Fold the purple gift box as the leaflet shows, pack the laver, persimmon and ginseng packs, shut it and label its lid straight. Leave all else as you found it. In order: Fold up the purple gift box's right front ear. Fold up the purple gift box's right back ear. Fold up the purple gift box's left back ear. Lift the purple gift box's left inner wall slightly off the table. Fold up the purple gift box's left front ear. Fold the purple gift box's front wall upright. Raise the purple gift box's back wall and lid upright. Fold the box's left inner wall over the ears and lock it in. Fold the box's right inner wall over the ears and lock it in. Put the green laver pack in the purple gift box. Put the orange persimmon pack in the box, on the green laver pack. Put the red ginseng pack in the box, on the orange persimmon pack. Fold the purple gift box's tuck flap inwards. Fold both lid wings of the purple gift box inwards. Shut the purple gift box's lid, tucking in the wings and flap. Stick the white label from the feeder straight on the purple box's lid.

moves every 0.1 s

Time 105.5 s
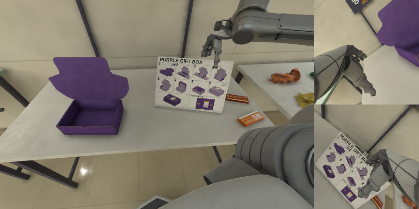C546 R562571385500600500487500599095t510495634i525606636m507606636r489606631e633526300 L336609321499587550503550413104t509511633i525387635m506387636r488387632e356589189 E473546

B490426522
B490427522
B490429521
B490430520
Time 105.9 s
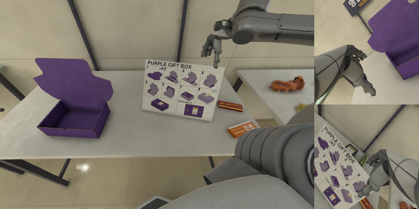C546 R562571385500600500487500599095t510495634i525606636m507606636r489606631e636526302 L336608321499587550503550413104t509511633i525387635m506387636r488387632e360589189 E473546

B490432520
B491435519
B491439518
B491442517
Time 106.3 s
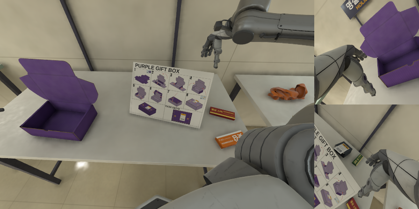C546 R562571385500600500487500599095t510495634i525606636m507606636r489606631e633526300 L336608321499587550503550413104t509511633i525387635m506387636r488387632e356589189 E473546

B492446516
B493449515
B493454514
B494459512
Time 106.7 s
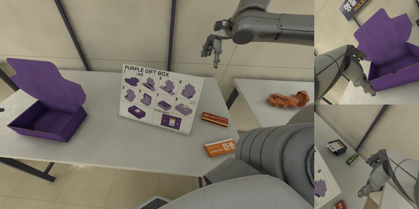C546 R562571385500600500487500599095t510495634i525606636m507606636r489606631e635526301 L336608321499587550503550413104t509511633i525387635m506387636r488387632e358589189 E473546

B495464511
B495468510
B496474508
B497479506
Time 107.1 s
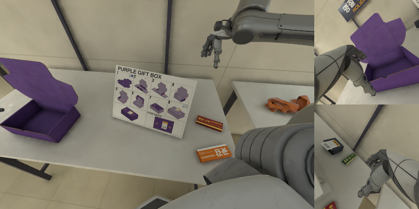C546 R562571385500600500487500599095t510495634i525606636m507606636r489606631e633526300 L336608321499587550503550413104t509511633i525387635m506387636r488387632e356589189 E473546

B498485504
B498491503
hold
hold
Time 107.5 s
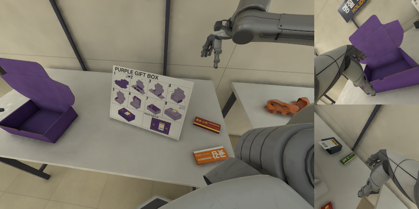C546 R562571385500600500487500599095t510495634i525606636m507606636r489606631e633526300 L336608321499587550503550413104t509511633i525387635m506387636r488387632e356589189 E473546

hold
hold
hold
hold
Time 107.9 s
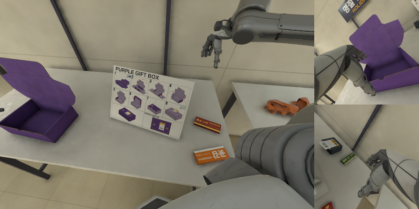C546 R562571385500600500487500599095t510495634i525606636m507606636r489606631e633526300 L337609321499587550503550413104t509511633i525387635m506387636r488387632e357589189 E473546

hold
hold
R488510517501488499500
R477521536502475499500
